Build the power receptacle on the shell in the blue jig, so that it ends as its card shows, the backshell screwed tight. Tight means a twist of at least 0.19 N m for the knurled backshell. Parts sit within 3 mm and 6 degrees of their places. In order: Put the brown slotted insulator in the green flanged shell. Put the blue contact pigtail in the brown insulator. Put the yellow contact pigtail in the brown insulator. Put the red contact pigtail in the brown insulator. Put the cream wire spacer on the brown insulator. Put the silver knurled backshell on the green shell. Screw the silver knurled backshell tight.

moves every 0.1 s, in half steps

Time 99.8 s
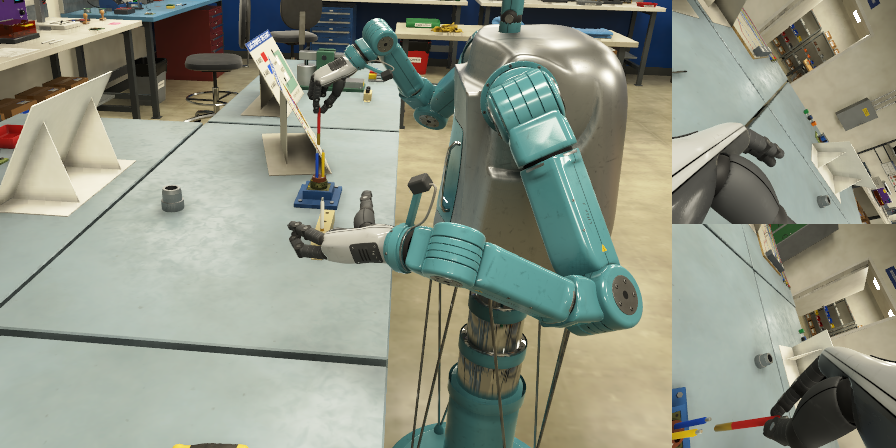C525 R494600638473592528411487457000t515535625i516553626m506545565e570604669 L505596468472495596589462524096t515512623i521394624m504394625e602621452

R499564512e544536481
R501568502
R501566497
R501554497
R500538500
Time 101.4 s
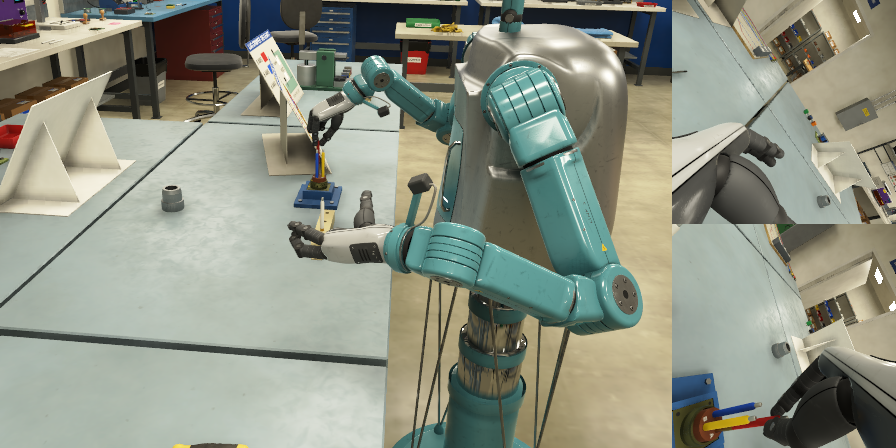C525 R494620638473592529410487458000t515535625i516553626m506545565e583614663 L505596468472495596589462524096t515512623i521394624m504394625e602621452

R500502500
hold
hold
R500510500
R500518500501500502500
R499526498503500501500
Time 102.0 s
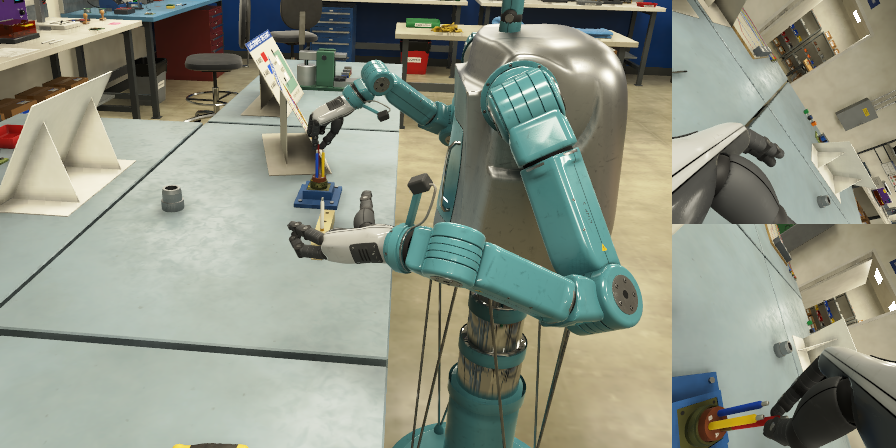C525 R494623639473592529410487458000t515535625i516553626m506545565e585615662 L505596468472495596589462524096t515512623i521394624m504394625e602621452

R501526497
R501522497
R500516500
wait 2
Rt502509498
hold
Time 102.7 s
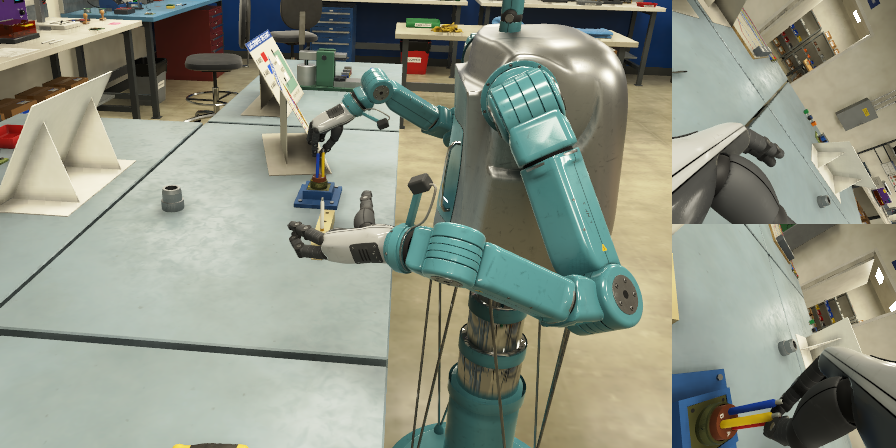C525 R494627638473591530410487458000t515536625i516554626m506545565e587616661 L505596468472495596589462524096t515512623i521394624m504394625e602621452

R500502500
Rt501504499i501496499
R500500500500498500500t500500499i500499500
Rt500499500i500501500
R500498500500500500500t500498500
R500494500500502500500t500498500i500502499
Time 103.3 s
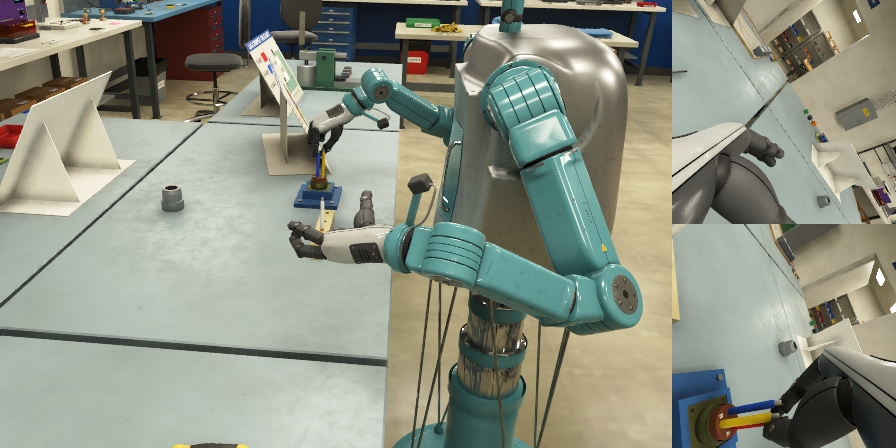C525 R494627638473591530411487457001t515534625i516554626m506545564e587616661 L505596468472495596589462524096t515512623i521394624m504394625e602621452

R500486500t500498500i499505500
R500470500t500493500i498514500m500499504
R500454500t501492499i498518499m500500506
R500454500t500496499i498513499m500498505
R500464500t500501500i500502499m500499504
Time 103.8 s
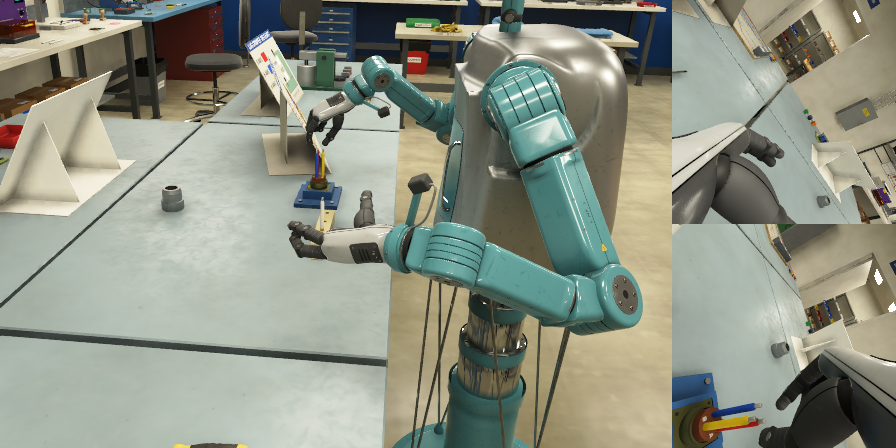C525 R494619638473591530410487458015t515526624i515568626m506544570e583613664 L505596468472495596589462524096t515512623i521394624m504394625e602621452

R500478500t500503500m500499503
Rt500503500
Ri500498500m500500502
Rm500501502
Ri500499500
hold
Rt500496501i500506501m500500504
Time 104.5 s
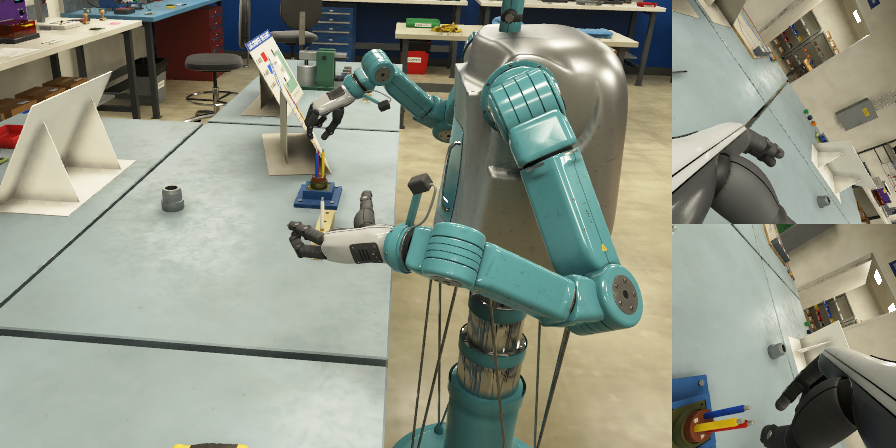C525 R494616638473591530410487458010t515529624i515565626m506543574e581612664 L505596468472495596589462524096t515512623i521394624m504394625e602621452

Rt500483502i499519502m499505522
Rt500472501i505530501m498527543
Rt500465498i508530498m497553544
Rt500473497i507521497m500552528
Ri505512497m503537508
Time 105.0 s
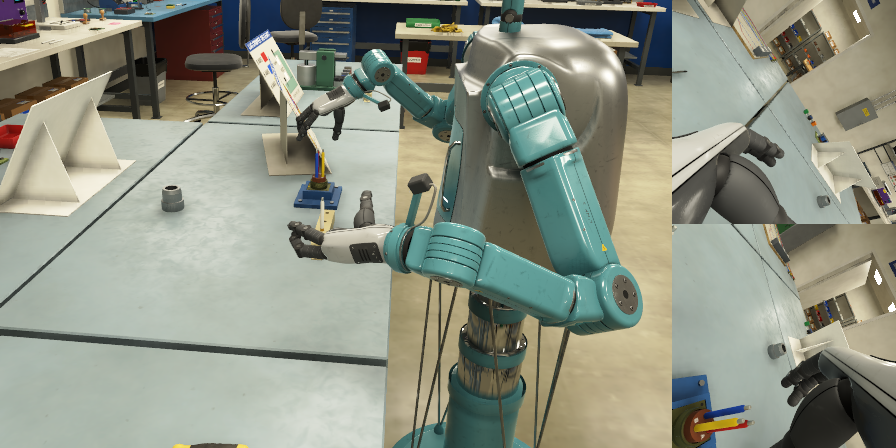C525 R494616638473591530410487458086t515493624i522600626m504588625e581612664 L505596468472495596589462524096t515512623i521394624m504394625e602621452

Rm503518500
hold
Rt500502501i500494501m500496500
R502500495500496500500t500508501i500488501m500488500
R505500487502490499500t500511501i500485501m500488500
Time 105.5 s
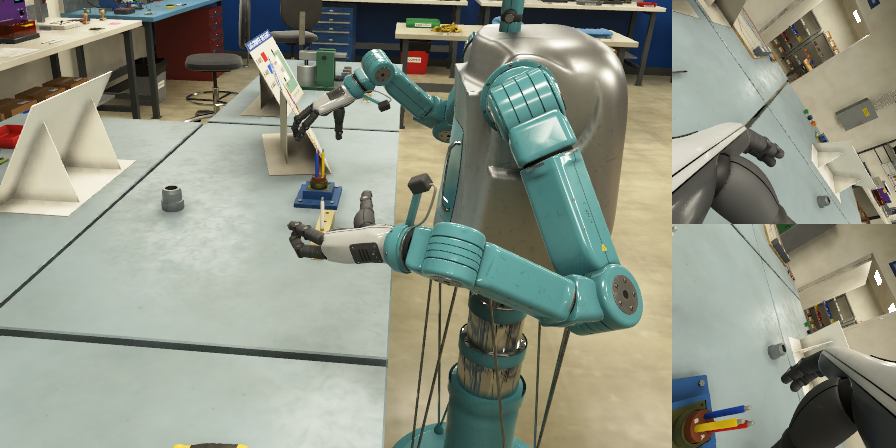C525 R494616638473591530411487457094t515490624i524599625m506599625e581612665 L505596468472495596589462524096t515512623i521394624m504394625e602621452

R509500473502480499500t500513501i500488500m500488500
R511500463502472499500i500488500m500488500
R514502455502466499500t500505499i500488500m500488500e504498503
R516502450503462501500t500503498i500495500m500489500
R518502449503462501500t500508499i500495500m500495500
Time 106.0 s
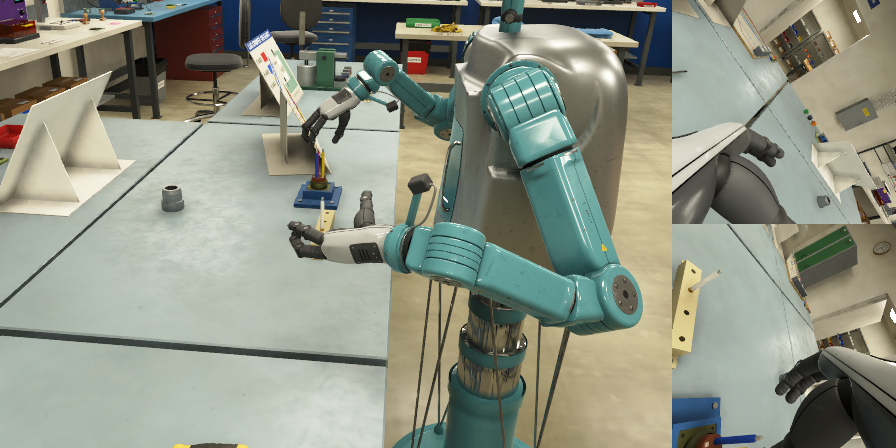C525 R497616628466591524424489436061t515504625i524580625m506581625e582611666 L505596468472495596589462524096t515512623i521394624m504394625e602621452

R516500450502462499500t500510500m500497500
R516500450502462499500t500501500i500498500
R516500450502460499500t500504500i500496500m500496500
R518502449504460498500t500504500i500499500m500499500
R516500450502462499500
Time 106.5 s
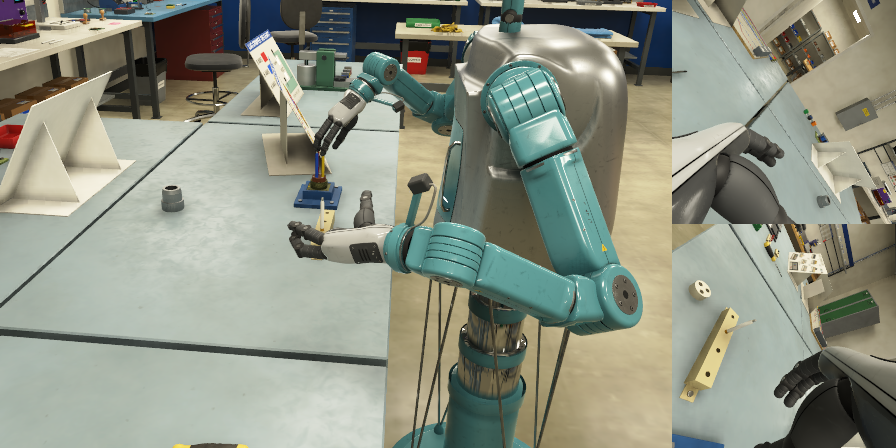C525 R501616614460591513451491413049t515512624i524576625m506576625e579609668 L505596468472495596589462524096t515512623i521394624m504394625e602621452

R516502450502462499500t500501500e475502494
R514502451502462499500t500502500e471504492
R514500451502462499500e467502492
R516500450502462499500e463502489
R516502450504460498500e462504485
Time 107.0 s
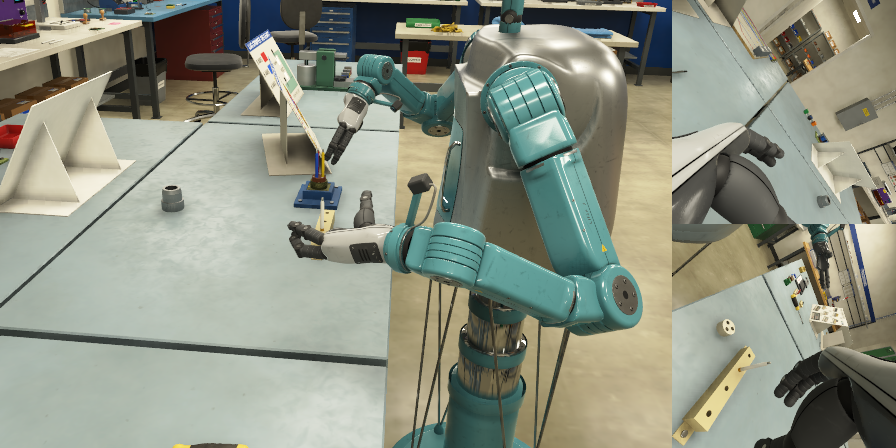C525 R505617601458591501483494402046t515516625i524577625m506577625e572609666 L505596468472495596589462524096t515512623i521394624m504394625e602621452

R514502451504460498500
R514500451502462499500
R516500450502462499500
R515500448502462499500
R513500449502462499500
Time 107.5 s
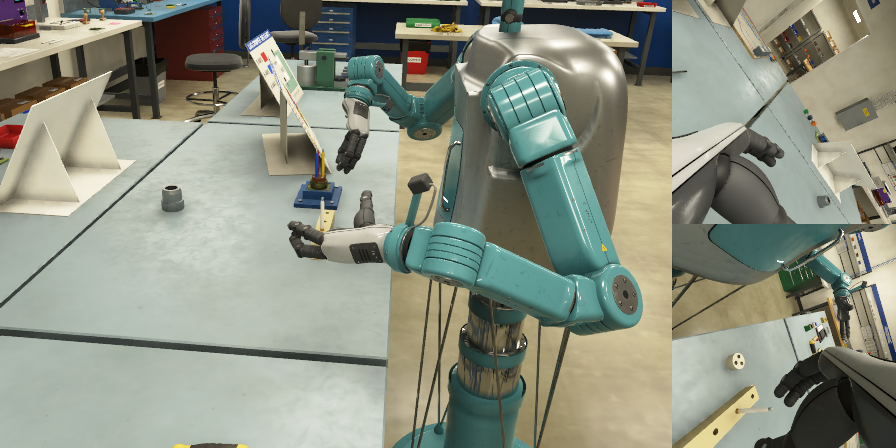C525 R509617587460591489519496402046t515516625i524577625m506577625e561610660 L505596468472495596589462524096t515512623i521394624m504394625e602621452

R514502451502462499500
R514502451504462498500
R515500448504462498500
R513500449502462499500
R513504449502462499500
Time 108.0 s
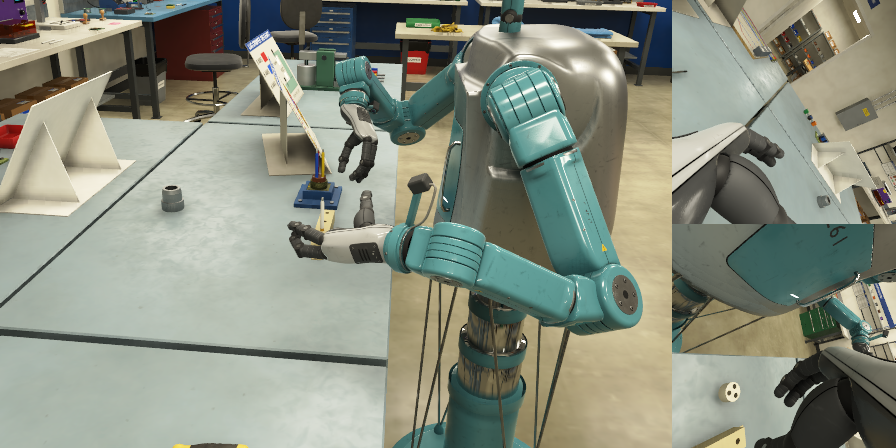C525 R513617574466592479551499414046t515516625i524577625m506577625e548611651 L505596468472495596589462524096t515512623i521394624m504394625e602621452

R513510449502462499500
R513518449502462499500
R514530451504462498500
R513556454504464498500
R510580462503470501500e508528463
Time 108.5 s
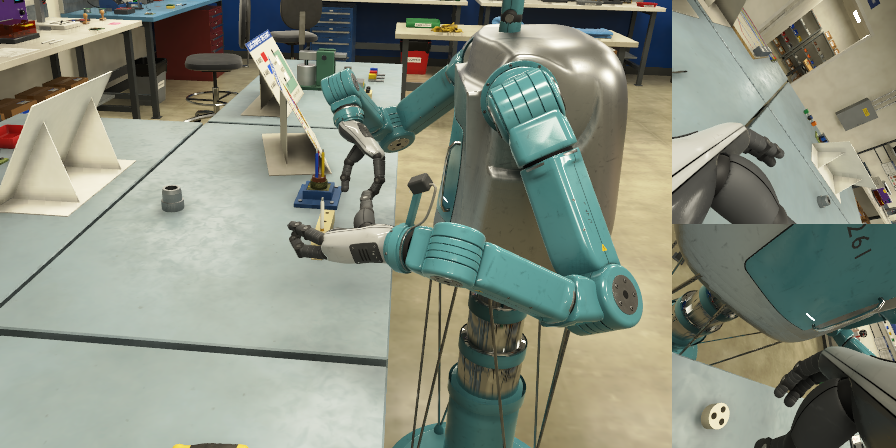C525 R517625560476593471577500436046t515516625i524577625m506577625e541612639 L505596468472495596589462524096t515512623i521394624m504394625e602621452

R507594477500482500500
R503592492
R502572499
R500546500
R500522500501500502500
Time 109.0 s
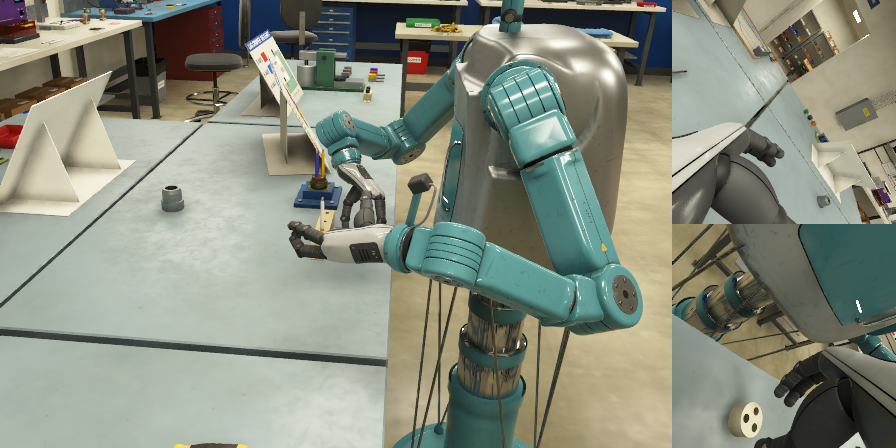C525 R518644557479593469582500443046t515516624i524577625m506577625e547619637 L505596468472495596589462524096t515512623i521394624m504394625e602621452

hold
hold
hold
R500506500
R500516500
R500528500
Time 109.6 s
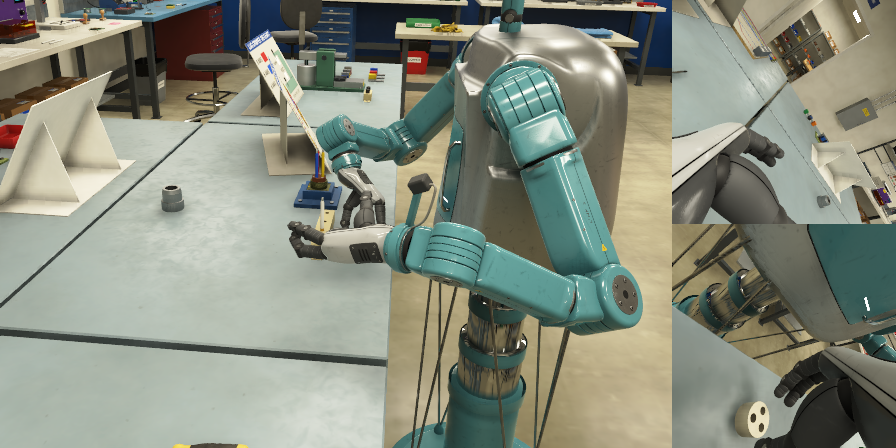C525 R518647557478593470582501443046t515516625i524577625m506577625e548619637 L505596468472495596589462524096t515512623i521394624m504394625e602621452

R500534500
R500530500
R500524500
hold
hold
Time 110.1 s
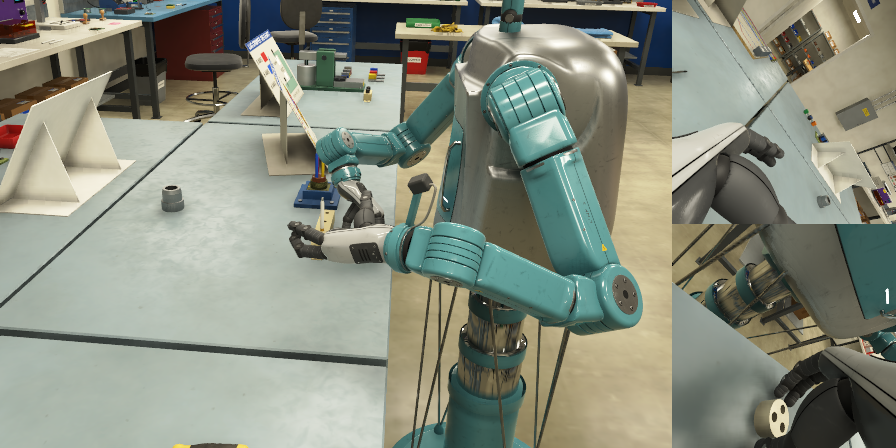C525 R518653557478593470582500443046t515516625i524577625m506577625e550621637 L505596468472495596589462524096t515512623i521394624m504394625e602621452

R500500500
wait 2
Rt500505500i500495500m500495500
hold
Rt500505500i500495500m500495500
Rt500504500i500495500m500495500
Rt500504500i500495500m500495500
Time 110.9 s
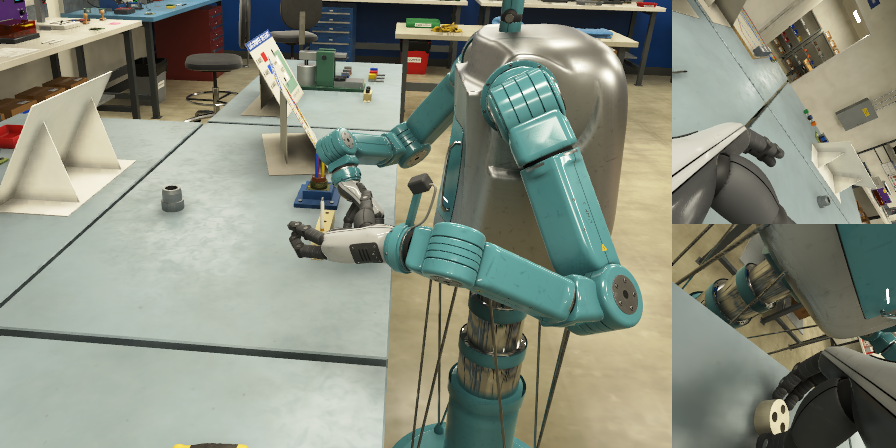C525 R518653557478593470582500443035t515521625i524571625m506571625e550621637 L505596468472495596589462524096t515512623i521394624m504394625e602621452

Rt500504500i500495500m500495500
Rt500500499i500499500m500498500
Rt500506499i500498499
Rt501511498i499496499m500497499
Rt501515497i499494498m500495498
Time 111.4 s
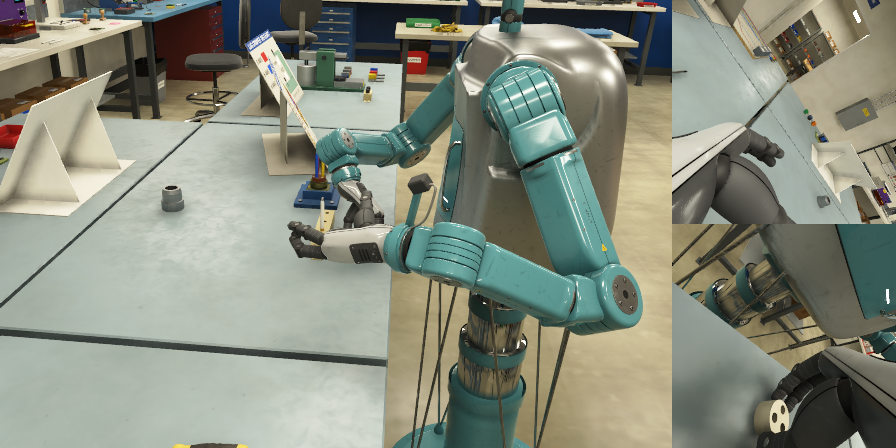C525 R518653557478593470582500443031t515523624i524569625m506568626e550621637 L505596468472495596589462524096t515512623i521394624m504394625e602621452

hold
Ri499492498m500493497
hold
hold
R500486500
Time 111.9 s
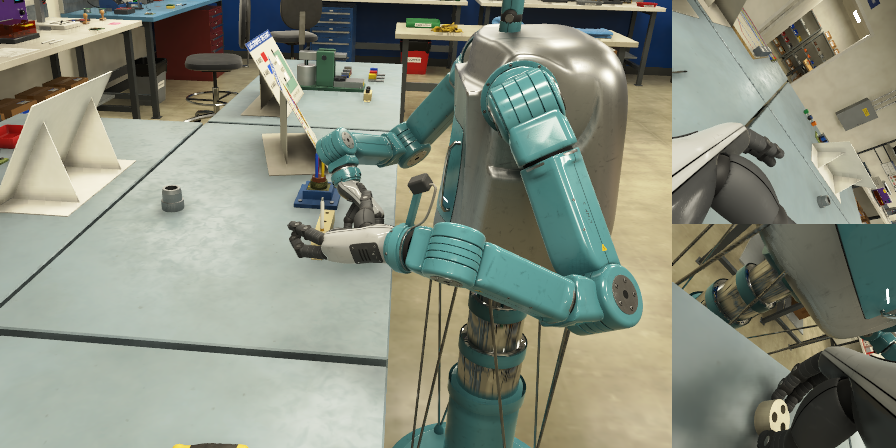C525 R518653557478593470582500443029t515523624i524568625m507568625e550621637 L505596468472495596589462524096t515512623i521394624m504394625e602621452

R500470500
R500442500
R500416500
R500398500
R498392505499504498500
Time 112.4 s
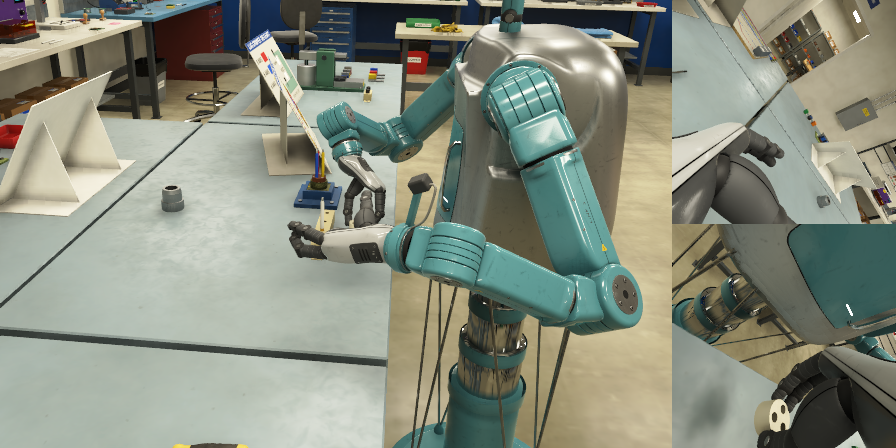C525 R518637557478593470582501443029t515523624i524568625m507568625e544616637 L505596468472495596589462524096t515512623i521394624m504394625e602621452

R494396521499514498500
R492406537500522500500
R488434553500530500500e502480537
R485462561500536500500
R484482563499538498500
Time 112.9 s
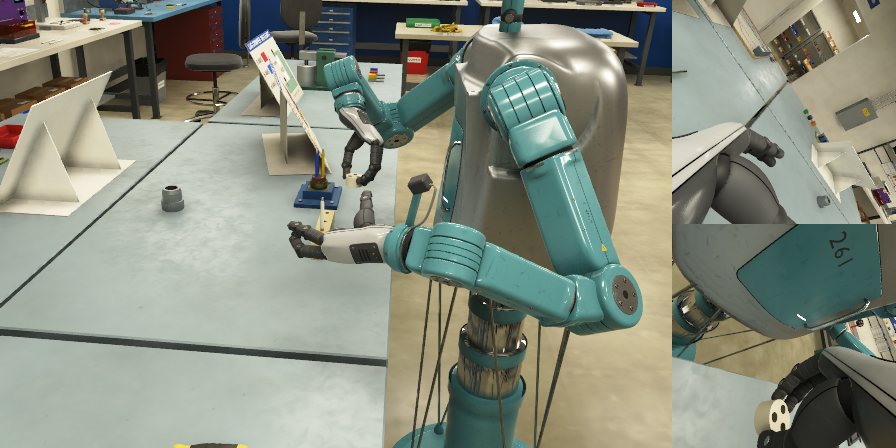C525 R515616568472593475568501426029t515523624i524568625m507568625e541610644 L505596468472495596589462524096t515512623i521394624m504394625e602621452

R482492564500538500500
R481498562500538500500
R483500562500538500500
R483500562500538500500
R483500562502538499500
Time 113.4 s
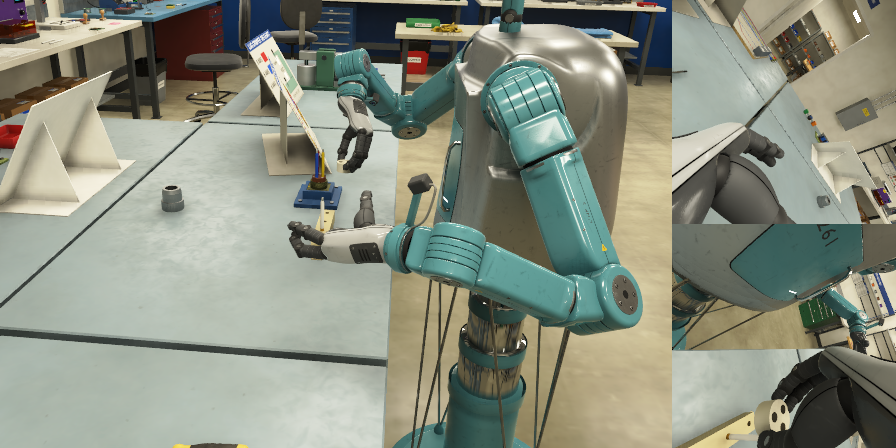C525 R511615585465593485539500408029t515523624i524568625m507568625e553608658 L505596468472495596589462524096t515512623i521394624m504394625e602621452

R481500562502538499500
R481500562500538500500e548492535
R484500563501538502500e548492530
R483500562501538502500
R481500562500538500500
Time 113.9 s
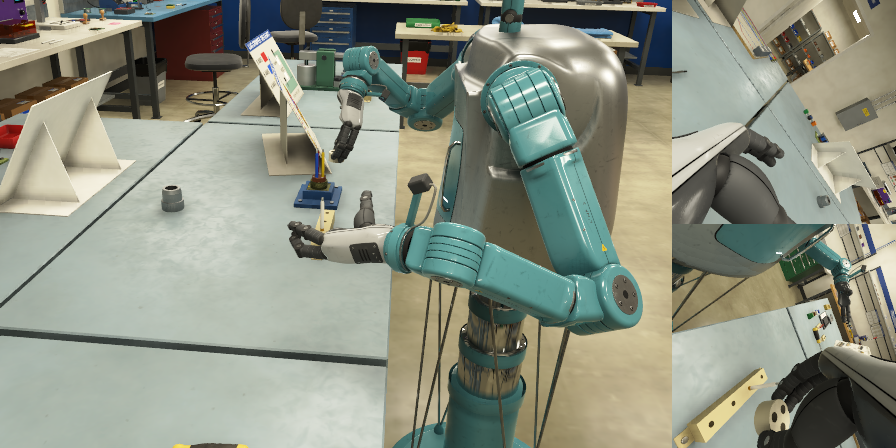C525 R506615601462593499505500400029t515523624i524568625m507568625e565605667 L505596468472495596589462524096t515512623i521394624m504394625e602621452

R481500562500538500500
R481500562500538500500
R483500562500538500500
R481500562502538499500
R481500562503538501500
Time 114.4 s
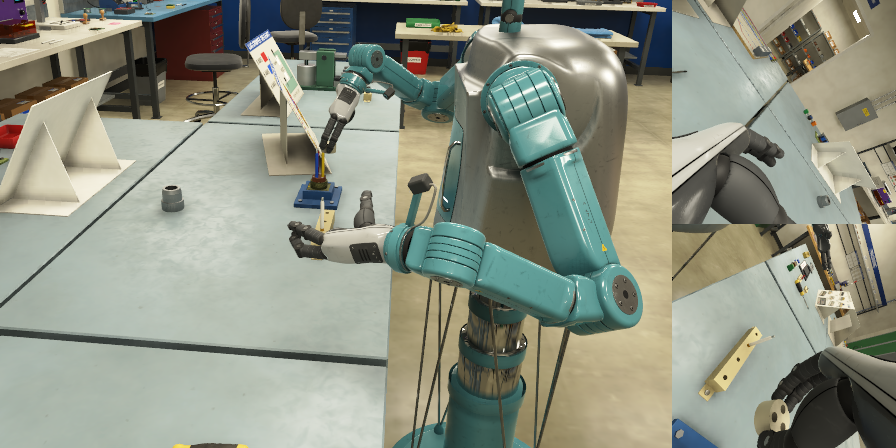C525 R501615618464593511471500404029t515523624i524568625m507568625e574601672 L505596468472495596589462524096t515512623i521394624m504394625e602621452

R481500562501538502500e526496507
R481500562500538500500e521500503
R481500558500536500500
R484502550500532500500
R491510536500522500500
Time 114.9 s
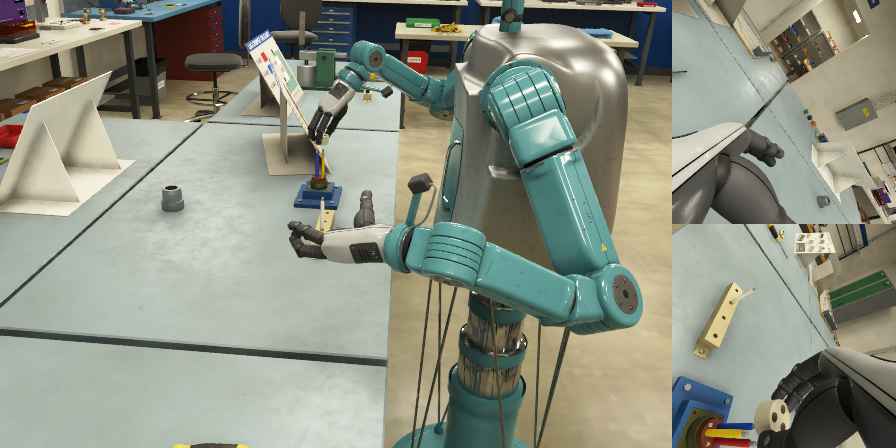C525 R496615634470593522442500419029t515523624i524568625m507568625e579600674 L505596468472495596589462524096t515512623i521394624m504394625e602621452

R494516521503512501500
R497514508503506501500
hold
hold
hold
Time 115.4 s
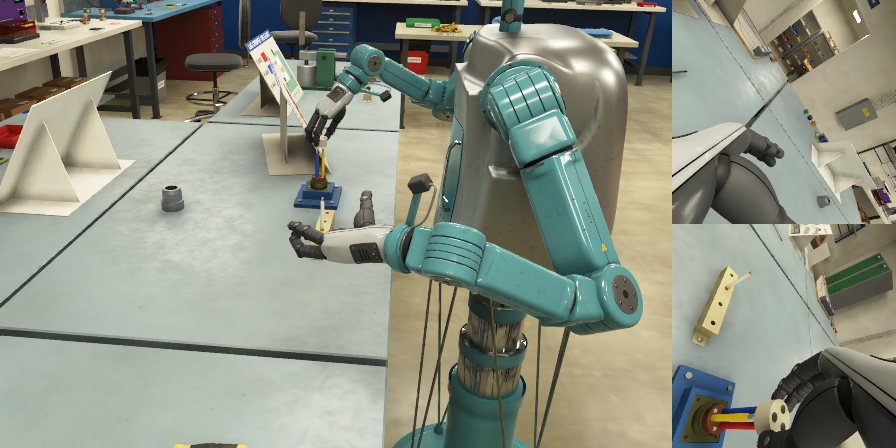C525 R495618637471592525437501423029t515523624i524568625m507568625e581601673 L505596468472495596589462524096t515512623i521394624m504394625e602621452

R499502498499498498500
R497504499496496497500
R497506499496496497500
R497508499496498497500
R499510498
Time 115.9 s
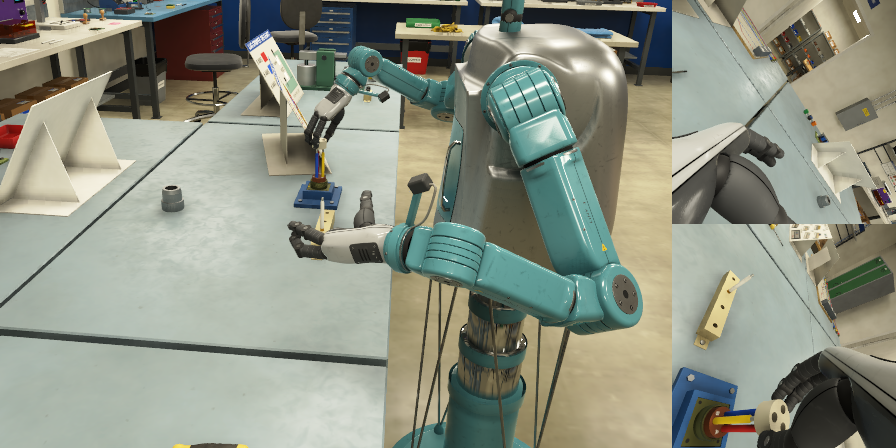C525 R495619636472594522439500421029t515523624i524568625m507568625e580601673 L505596468472495596589462524096t515512623i521394624m504394625e602621452

R500512500
R500512500
R500510500
R500506500
hold
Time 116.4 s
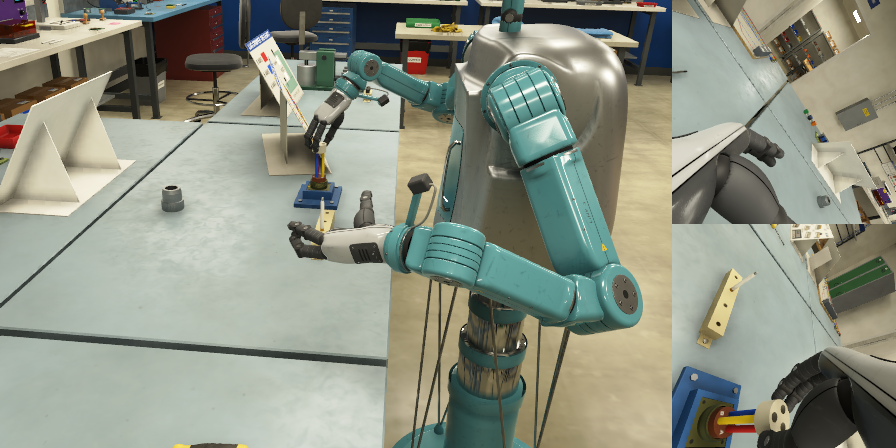C525 R495621636473594522439500421029t515523624i524568625m507568625e581602673 L505596468472495596589462524096t515512623i521394624m504394625e602621452

hold
R500506500502498499500
R500514500
R500522500
R501530502
R501536502
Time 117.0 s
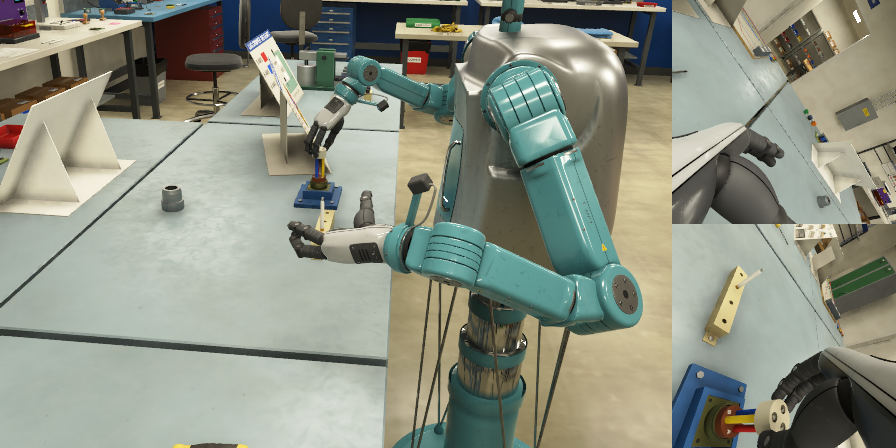C525 R495626636473594522439501421029t515523624i524568625m507568625e582603672 L505596468472495596589462524096t515512623i521394624m504394625e602621452

R500542500
R500544500
R500542500
R502532499
R500522500
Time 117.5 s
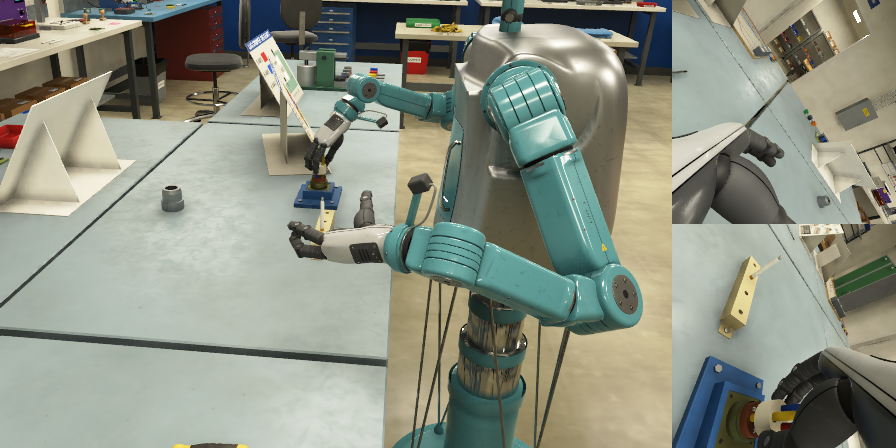C525 R495636636473594522439501421029t515523624i524568625m507568625e586607670 L505596468472495596589462524096t515512623i521394624m504394625e602621452

R500514500
R500510500
hold
hold
R500500500499498498500t501511498i500495499m499496499
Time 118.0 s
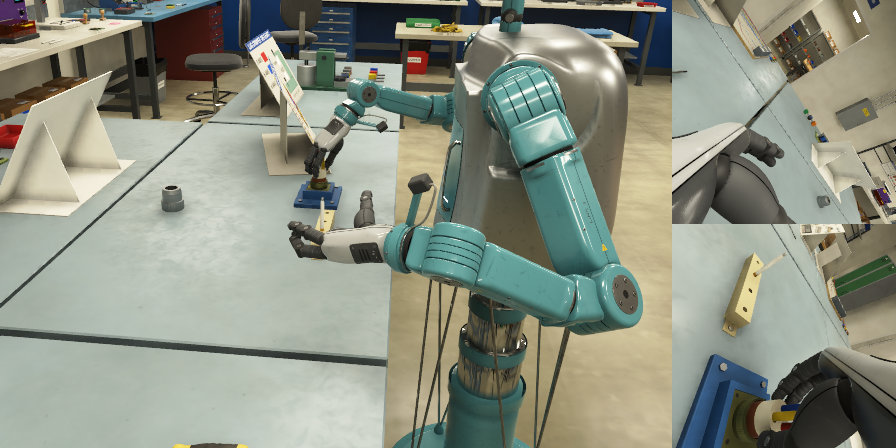C525 R495638636473594522439501421029t515523624i524568625m507568625e586607669 L505596468472495596589462524096t515512623i521394624m504394625e602621452

R500498500t500504500i500498500m500498500
Rt500499500i500501500m500501500
R500496500t500499500
R500488500t500498500i500502500m500502500
R500474500t500498500i500503500m500502500e495498503
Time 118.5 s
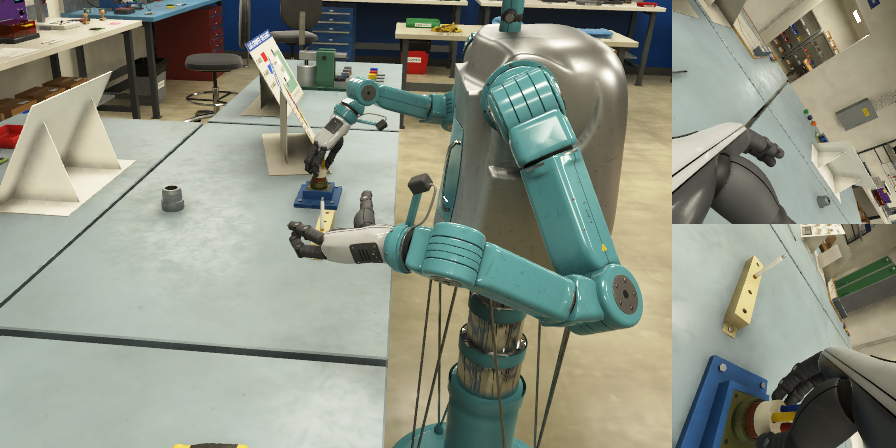C525 R495637636473594521440501420033t515521625i524570625m506569625e586607670 L505596468472495596589462524096t515512623i521394624m504394625e602621452

R500452500t500495500i500506500m500507500
R500432500t500490500i500511500m500512500
R500422500500502500500t500492500i500510500
R500424500
R500442500
